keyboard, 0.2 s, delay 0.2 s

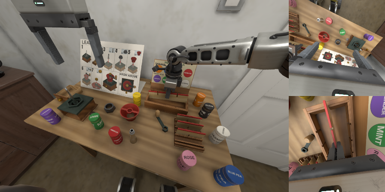R 123 346 375, -1 100 0, 30 0 95, 4. L -171 102 246, 0 100 0, -99 0 15, 110. Base. Head 9 43. Camera 414, 0 68 73, 100 0 0

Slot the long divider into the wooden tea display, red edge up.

R> f5 x3
